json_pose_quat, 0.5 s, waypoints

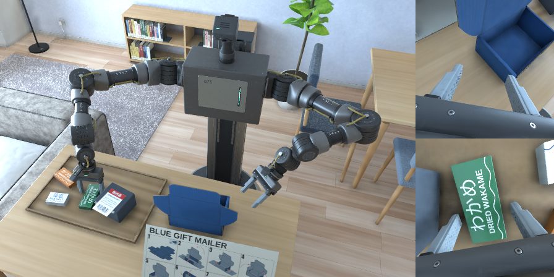R 558 -474 28, 20 2 -98, 8 -100 0, 80. L 522 190 145, 46 -56 -70, -77 -63 0, 70. Base. Camera 1356 199 1227, -71 -15 -69, -22 98 1
{"right": {"position": [0.558, -0.474, 0.028], "rotation": [0.005, -0.994, -0.037, -0.103], "gripper": 0.080}, "left": {"position": [0.522, 0.190, 0.145], "rotation": [0.166, 0.832, -0.395, 0.353], "gripper": 0.070}, "base": [0.000, 0.000, 0.000]}

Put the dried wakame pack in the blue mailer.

{"right": {"rotation": [0.004, -0.994, -0.038, -0.104], "gripper": 0.049}}
